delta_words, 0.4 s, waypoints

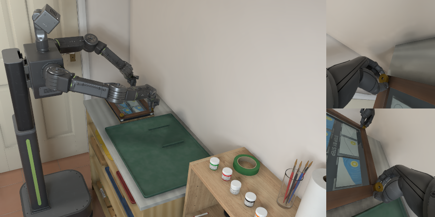R -12 1107 1798, 0 100 -2, 31 2 95, 18, tips 13 24 104, 20 55 105, 5 55 105, -9 34 53, -18 33 48. L -154 1105 2076, -1 100 0, -25 0 -97, 17, tips 13 -25 104, 19 -55 105, 5 -53 104, -8 -34 53, -18 -33 48. Base. Camera 2000, 3 52 85, 100 -6 0

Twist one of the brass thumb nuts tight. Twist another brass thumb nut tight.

R left 1 up 1 away 1 tipaway 1 cw 43 close 16t504529487i498486495m500485493r500500497l501500497 L right 1 away 1 cw 38 close 15t502477491i499511497m500508497r500500497l500500497 B500500500
